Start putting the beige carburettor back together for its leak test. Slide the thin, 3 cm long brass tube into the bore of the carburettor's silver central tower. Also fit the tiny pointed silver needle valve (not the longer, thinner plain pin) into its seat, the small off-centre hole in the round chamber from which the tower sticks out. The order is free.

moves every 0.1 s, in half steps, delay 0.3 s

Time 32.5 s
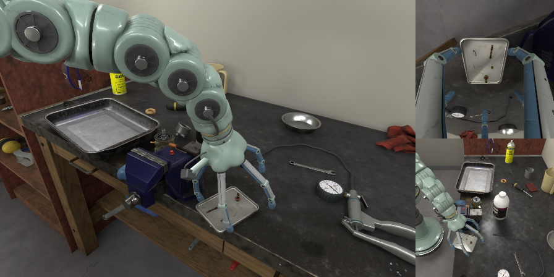C531 R518604363528593523520471594165t500406692i587472692m551570693r449570693l417473693e448511336

Ri498500501r499501500
Ri499500501m501501500
hold
Rt500501500i499500500
Rt500499500m499499500
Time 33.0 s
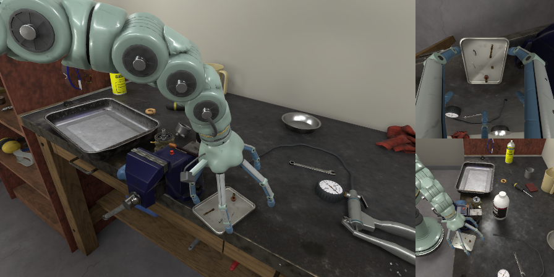C531 R517604363527593524516471594170t500406691i588471691m553573692r447573692l413472692e448511335

Ri501500500m500499500l499500500
Rt500498500i502499500m501501500r499501500l498499500
Rt500498500m502503500r498502500l497499500
Rt500497500i502499500m502503500r498503500l497499500
Rt500495500i505498500m504506500r496506500l495498500
Rt500497500l495498500
Rr498503499
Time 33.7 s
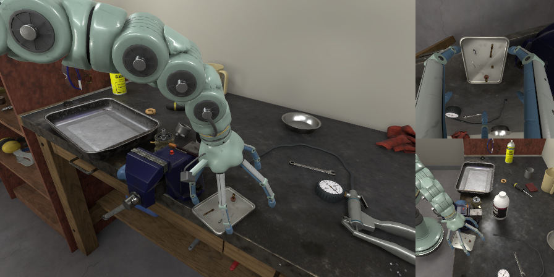C531 R517604363527593524516471594178t500402691i591470691m555576692r445576692l410471692e448511335

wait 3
R500498500t500501500m500501499
R500492500
R502482501
R503470500
R504458495500504503500
R503448490501514506500
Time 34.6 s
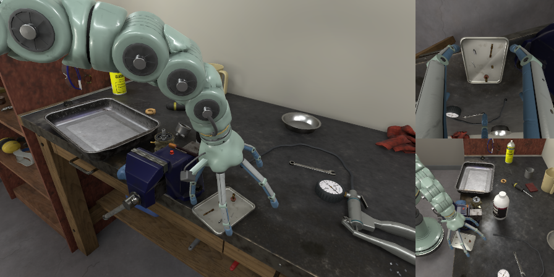C531 R517603363527593524517471594182t500400691i596469691m559581691r441581691l405469692e448510335

R496448485500526507500
R489452484499538512500
R482456484499546514500
R482456481498550516500
R480454480498550516500
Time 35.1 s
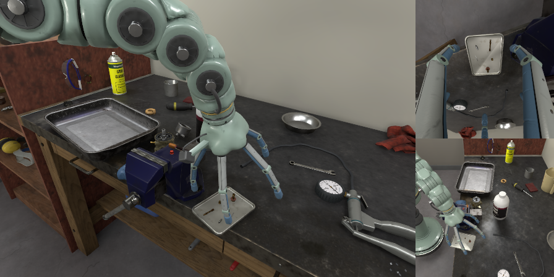C531 R517591361526594520530472591182t500400691i596469691m559581691r441581691l405469692e447501336

R481458483499548517500
R486464485500542513500
R488476489498530509500
R494486495498516506500
R498494499
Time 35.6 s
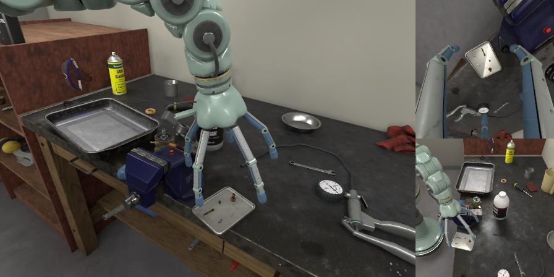C531 R512580356521597511566478572182t500400691i596469691m559581691r441581691l405469692e445496339

hold
hold
hold
hold
Ri507498497l493498497
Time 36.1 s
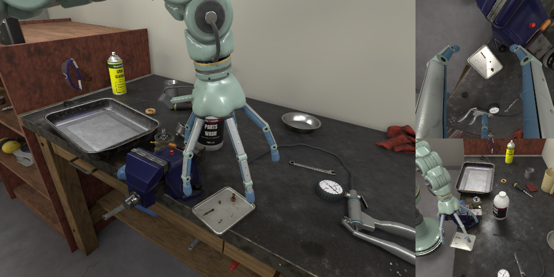C531 R510577354518598507577482561182t500400691i596469691m559581691r441581691l405469692e445497341

Ri521493490l480494491
Ri534489481l468490482
Ri526492484l476492486
Ri517494487l478493483
Ri511497491
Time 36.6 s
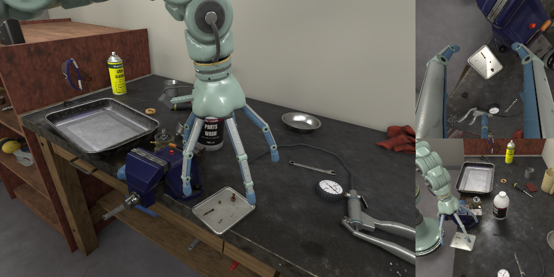C531 R510577354518598507577482561182t500400691i605466688m559581691r441581691l396466688e445497341

hold
Rl497499498
R500500500500502500500t500502500m498497500r502497500
R500500500502506501500t500508500m495493500r505493500
R500500500502510501500t500513500m493490500r507490500e501498496
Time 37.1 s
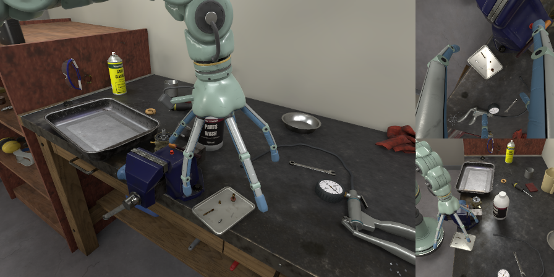C531 R510577354518598507577482561182t500400691i639455665m559581691r441581691l362455665e445497341

R501502498504520501500t500511500m493490500r507490500
R500502500506530502500t500507500m493490500r507490500
R499504502505538504500t500505500m493490500r507490500
R499504502506542505500t500505500m493490500r507490500
R500502497508544503500t500507500m493490500r507490500
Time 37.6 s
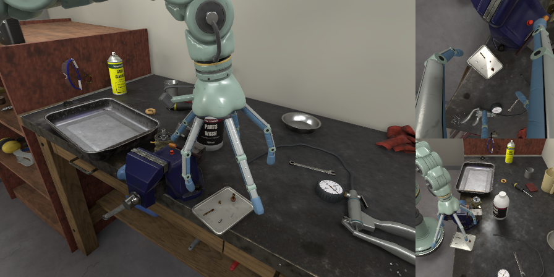C531 R511577354518598508583481552157t500414691i639455665m550568691r451568691l361455665e446497340

R500500497508546503500t500508500m493490500r507490500
R500500500506546505500t500509500m493490500r507490500
R500504500506546505500t500509500m493490500r507490500
R500504497506544505500t500509500m493490500r507490500e500506500
R497504500506544505500t500510500m493490500r507490500e499492494
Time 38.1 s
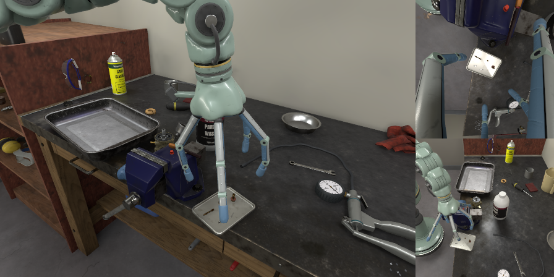C531 R510578354517598507597482519127t500424691i639455665m539554691r461553691l361455665e446499342

R500504497508546503500t500510500m493490500r507490500
R498504499508546503500t500510500m493490492r507490491e501500498
R498500499508546503500t500510500m493490484r507490483e502502497
R501502496506546505500t500512500m493491477r507491477e502508494
R501502498506544505500t500512498m494491483r506492484e502504491
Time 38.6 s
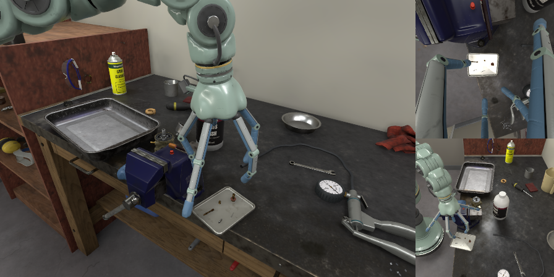C531 R510579354516599506596486477089t500440691i639455665m527538691r473537691l361455665e446501342

R500504500508544503500t500512489m494492491r506492492
R498506499508540503500t500511482m494492498r506492498
R500506500505536504500t500512478m493491499r507491499e500510493
R500510500503526502500t500511486m494492500r503496500
R498512499503516502500t500508494m497496500r503496500
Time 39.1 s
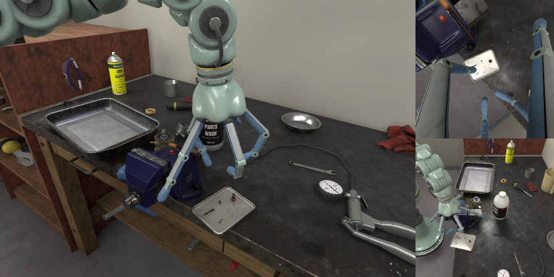C531 R510579353515599506579492439049t500460687i639455665m515521666r485521666l361455665e447502341

R499514502t500506499m498498500r502497500
R500518500500502500500t500505500
R500518500t500504500
R498518503t500507500
R500520500
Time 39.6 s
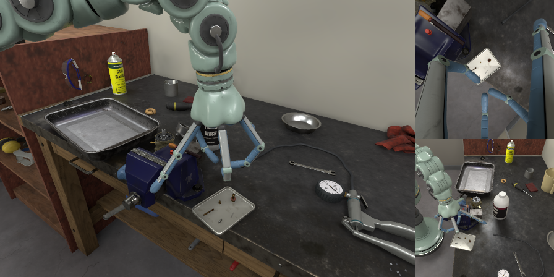C531 R509582353514599506564496424022t500476666i639455665m508511665r491512665l361455665e448503340

R500518500t500506499
R500518500502500501500t500502498i498501501m498498499r502498499l501500501
R498518499t500501500i499500500m500500501r500499500l501500500
R498518499t500501499i499500500m499499499r501499499
R499518502t500501501i502499499m501501501r499501501l498499498
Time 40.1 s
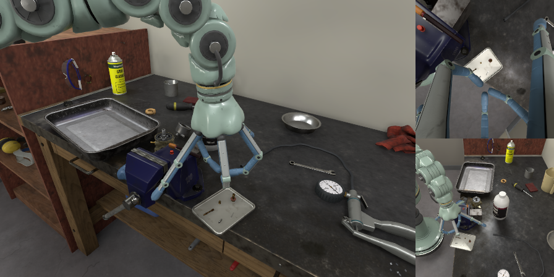C531 R509587353514599506564496423014t500486665i638455665m508510665r492511665l361455665e448505341

R500518500l495498495
R500518500t500500501
R500518500500500500500l497499497
R500520500l495499495
R500518500
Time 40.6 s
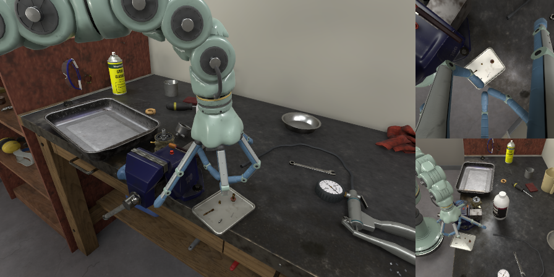C531 R509592353513599507564497423013t500488665i639455665m507510666r493510666l364456668e448507341

R500516500500500500500l496499496
R498518499
R498520499
R497516500499500502500e503510492
R498516503e506514495
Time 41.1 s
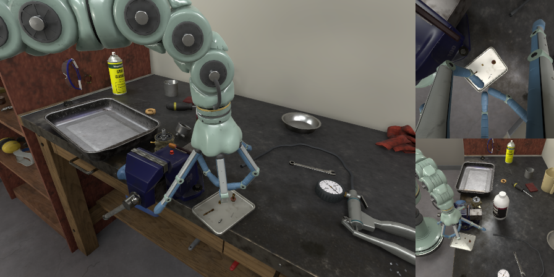C531 R509596353513599507564497423013t500487666i638455666m508510666r492510666l364456668e448509341

R499516502500500503500e501516498
R496514505e502512501
R498516503e503512502
R497518500500500503500e500516503
R496514502e503516502
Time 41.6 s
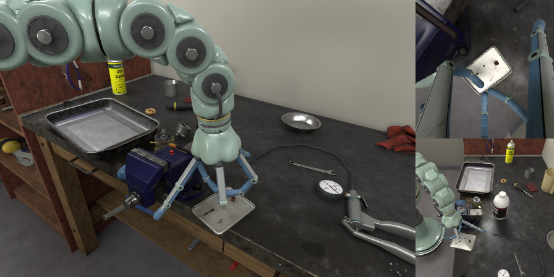C531 R508601354511599506564497423013t500487666i638455666m508510666r492510666l364456668e449513340

R499516502
R496520502499500502500
R498512503
R499516502
R499514502500500503500
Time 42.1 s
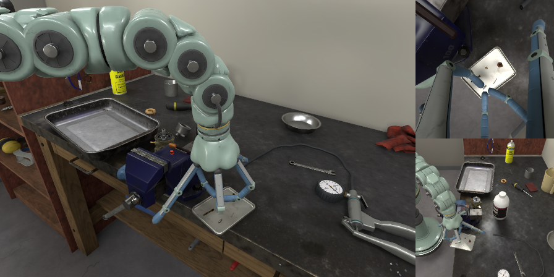C531 R507606354510599506564499423013t500487666i638455666m508510666r492510666l364456668e450518341

R498512503
R497512500
R496508502
R499506502
hold
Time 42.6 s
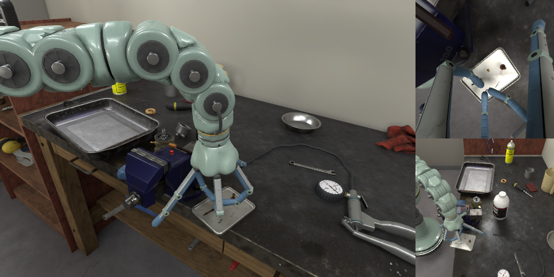C531 R507609355508599506564499423013t500487666i638455666m508510666r492510666l364456668e450522341

hold
hold
R498504499
R497508500500502503500
R495512504500506503500
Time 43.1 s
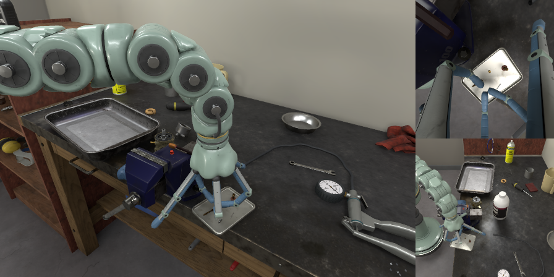C531 R506610355508600506564499423013t500487666i638455666m508510666r492510666l364456668e450522342

R495518504500506503500
R492514504500506503500
R493518502500506503500
R495514504
R496510502500502500500
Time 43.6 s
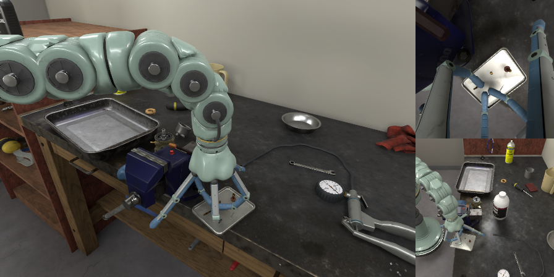C531 R505614355506600506561501421013t500487666i638455666m508510666r492510666l364456668e450526342

R500510500
R502508501
R502506501
hold
hold
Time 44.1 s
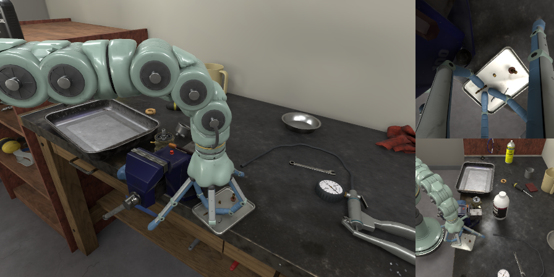C531 R504617356505600506559501420013t500487666i638455666m508510666r492510666l364456668e450527342

hold
Rt500503500m498497500r501498501l498499498
Rt500505500m497496500r503496501
Rm497496500
Rt500504500m497496500r503496501
Rt500503500m497496500r503496500
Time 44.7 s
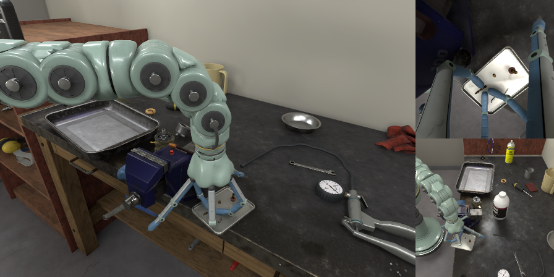C531 R504617356506600506559501420011t500488665i638455666m507510666r493510665l364456668e450527343

Rt500499500m499499500r500499500
Rt500501498i499500501m498497498r501498498l499500499
Rt500503497i494502505m498497497r502497497l504501503
Ri491503507m497496497l507502506
Ri492503507l506502505
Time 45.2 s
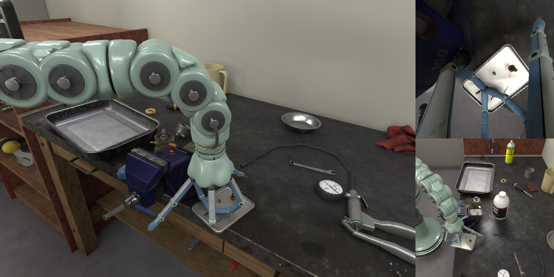C531 R504617356506600506559501420003t500492666i638455666m505506666r496506666l364456668e450527343

Ri491503507l503501502
Ri491503507l501500501
hold
Ri494502504l497499498
hold
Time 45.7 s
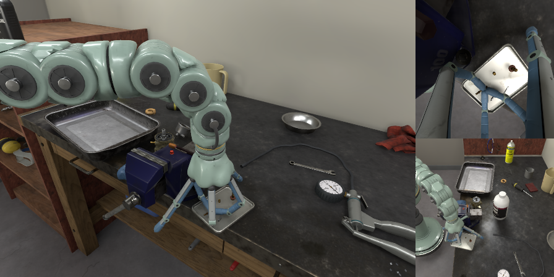C531 R504617356506600506559501420002t500493664i627459675m505506666r496506665l376460678e450527343

R500500500
R500496500i495502503
R500492500
R501488498i495502503
R501484498i495502503
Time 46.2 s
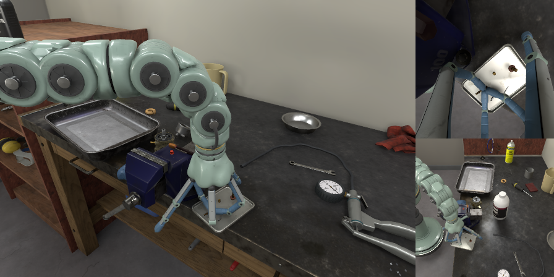C531 R504617356506600506559502420002t500493664i621461680m505506666r496506665l376460678e450527342

R502482497
R502480497i497501501
R502482494
R502482494
R501484496
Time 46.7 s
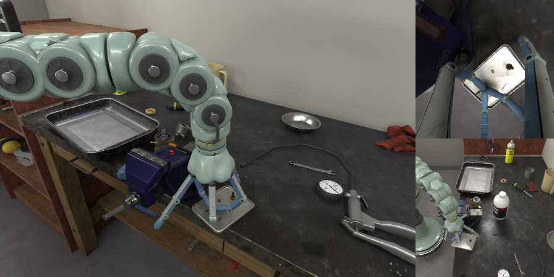C531 R505613355506600506560501420002t500493664i613463684m505506666r496506665l376460678e450524342

R500490497
R500494497
hold
R500500500
hold
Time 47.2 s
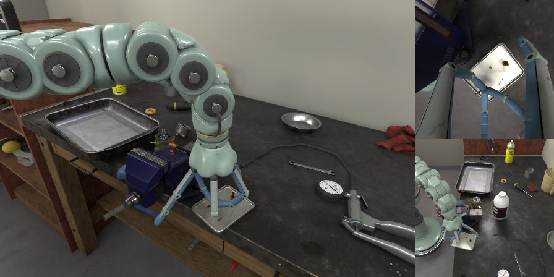C531 R505609354506600506559501420002t500493664i612464684m505506666r496506665l376460678e450522341

hold
R500490500
R501478498
R502460497
R502448494500500500500e500466490
R502436494e498450486
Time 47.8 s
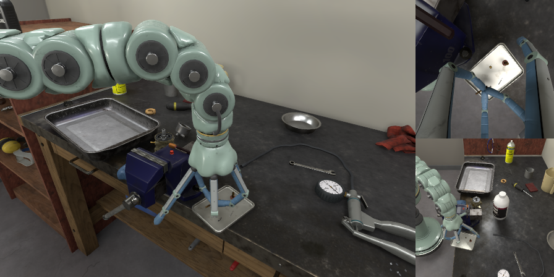C531 R505607354506600506560501420002t500493664i612464684m505506666r496506665l376460678e450521341

R499430492498498499500e495460486
R493430492497490500500e489462494
R482420494496484502500e487452500
R474412501496476502500e486448505
R468426503496468505500e483444502
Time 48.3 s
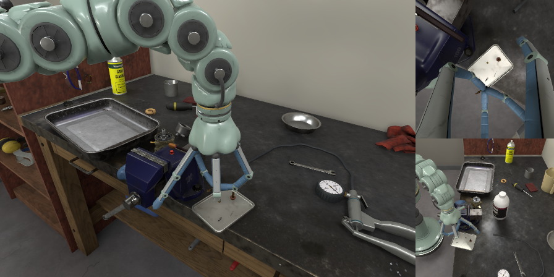C531 R506594353507600506560500420002t500493664i612464684m505506666r496506665l376460678e450514339

R463446509496458505500e478424499
R459464511496450502500e475418503
R456484512496444502500
R454494518496438502500
R451498515498436503500
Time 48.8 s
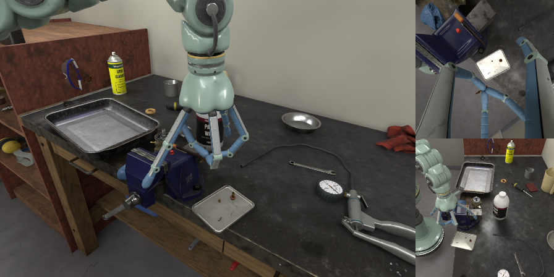C531 R498574353504600503581499441002t500493664i612464684m505506666r496506665l376460678e444492340

R449498517498434503500
R453498519496434502500
R448498518496434502500
R451502518499434502500
R452502517499434502500
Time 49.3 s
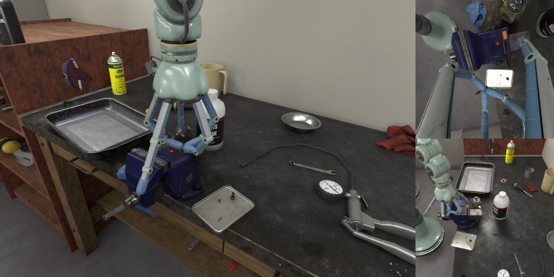C531 R487573357502600502599499489002t500493664i612464684m505506666r496506665l376460678e437482342

R451510518499436502500
R453510519499436502500
R451514518499436502500
R454516518499440502500
R459516517500452500500
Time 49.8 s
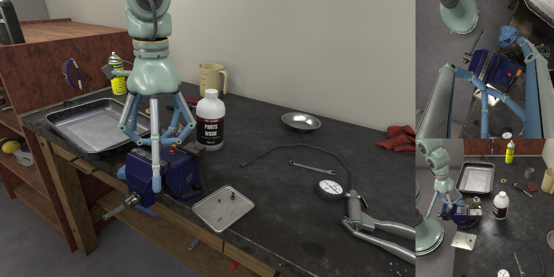C531 R474574362501600500588499547002t500493664i612464684m504506666r496506665l376460678e428474347

R468518513500468500500
R480514510500484500500
R491510506499494502500
R498504503
hold
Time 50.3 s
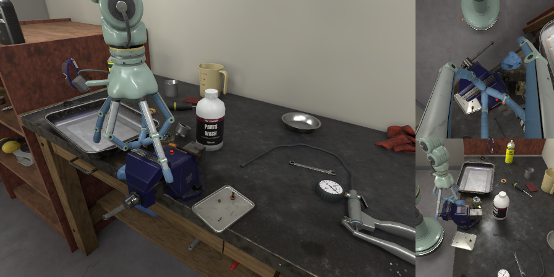C531 R463578366501600500557500582002t500493664i612464684m504506666r496506665l376460678e420471352

hold
hold
R496502502503500502500
R491504506504500505500
R486506509505500506500
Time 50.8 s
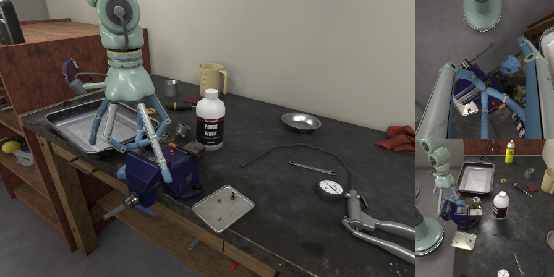C531 R461579367500600500555500583002t500493664i612464684m504506666r496506665l376460678e420471354

R483506512505500506500
R484506511505498506500
R490508507504498505500
R495508504
R497508500
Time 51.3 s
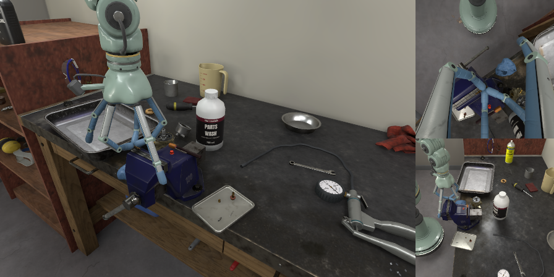C531 R458580369495600504555500584002t500493664i612464684m504506666r496506665l376460678e421472352

hold
R500504500
hold
hold
hold
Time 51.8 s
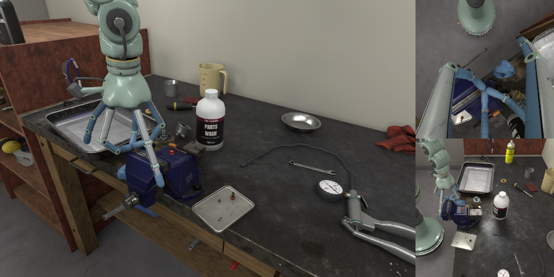C531 R457582370494600504555500584002t500493664i612464684m504506666r496506665l376460678e422473352

hold
R500502500
hold
hold
hold
Rt500502500m498497499r502498499
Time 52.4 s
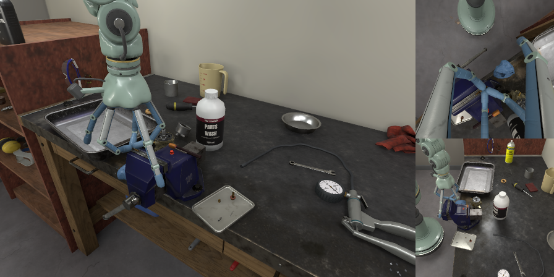C531 R457582370494600504555500584002t500493664i612464684m505506666r496506665l376460678e422473352

Rt500501500m499499500r501499500
Rt500499500m500501500r500501500
Rt500498500r499501500
Rt500497500m501502500r499502500
Rt500496500i503499498m502503499r498503500l498499499
Ri514495491l493498494
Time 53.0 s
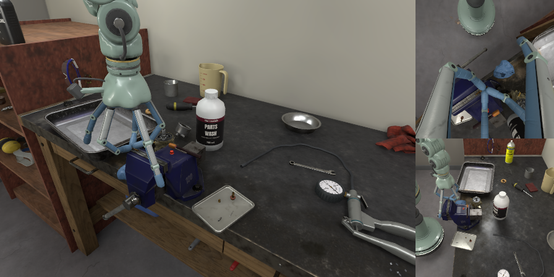C531 R457582370494600504555500584004t500493664i612464684m505507666r495507665l376460678e422473352

Rt500498501r498503501l493498494
Ri510497494
Rr498502501
hold
Rr499502501
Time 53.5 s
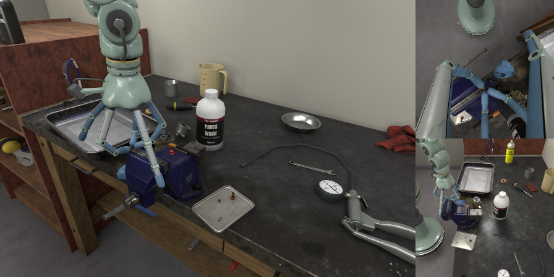C531 R457582370494600504555500584011t500488665i625459676m507510665r493509664l373459676e422473352

Rr499502502
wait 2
R502496501
R502490501
R499478502i502500499l495498496
R494464501i506498495r501499499
R492452504i508497493l495498495
R491444506497496500500i507498493l494498494
R492448507490482497500i505498495
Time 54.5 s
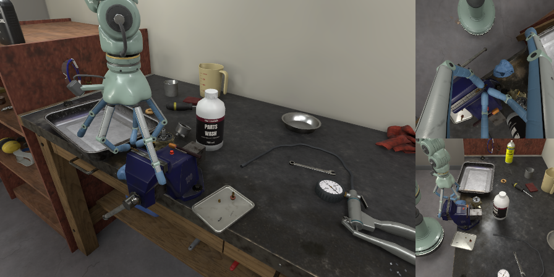C531 R457579370494600505555499584014t500488665i628458674m507510665r492511666l369458673e420470352

R492458507482466494500l496499496
R494470508476450492500i502499499
R497478508473440489500
R497482508469436491500
R495484506466438492500
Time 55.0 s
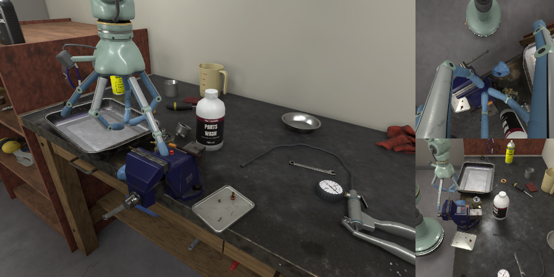C531 R455567371496600497544504590013t500488665i637455666m507510665r492510665l363455666e415464356

R496486505464438495500
R495486504461438498500
R496488505462442501500
R495490506462444501500
R496494505459444504500
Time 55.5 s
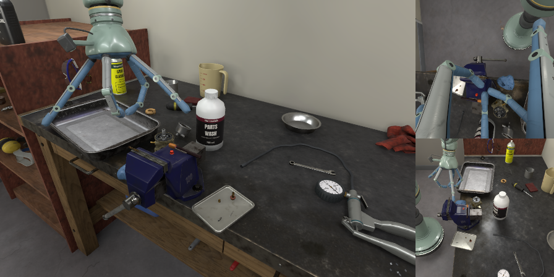C531 R455562371513595472491530595013t500488665i638455666m507510665r492510665l362455665e403465372

R495496504455444506500
R496498505453446509500
R496500505452448511500e457558533
R498504503450450513500
R494510498448452516500
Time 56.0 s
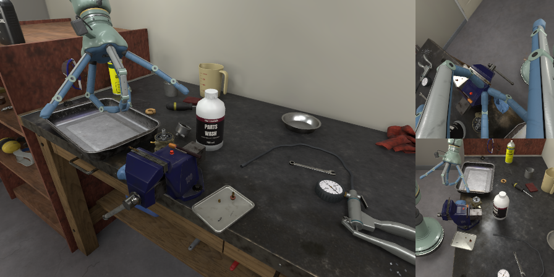C531 R455559370531581450446558561013t500488665i638455666m507510665r492510665l362455665e391471385

R495508504447454517500e467538537
R496508502447456517500e467536537
R494512501447458517500e467546533
R497512500447460517500e469544531
R497516500444464520500e475548526
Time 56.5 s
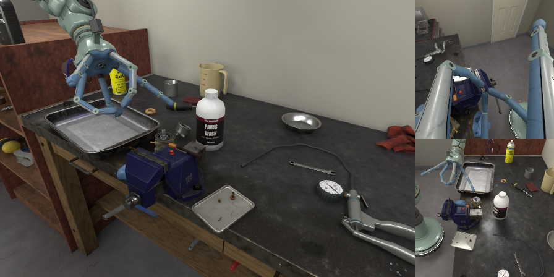C531 R455558370549559436423564500013t500488665i638455666m507510665r492510665l362455665e381485394

R496518502441466521500e476554525
R499516502441466521500e475550523
R496520499440468522500e472552517
R496522499439470521500e474554518
R497520500440472520500
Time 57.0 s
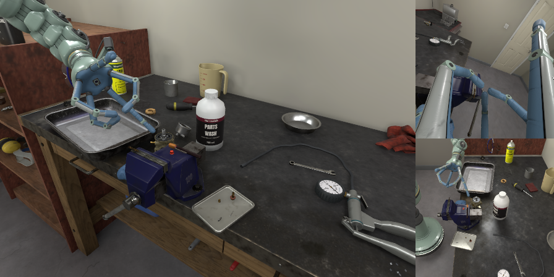C531 R456561370566533433425531442013t500488665i638455666m507510665r492510665l362455665e372500403

R496524499439474521500
R498524496441476521500
R500532497455482516500
R502540497472488511500
R508548493486494505500e516540505
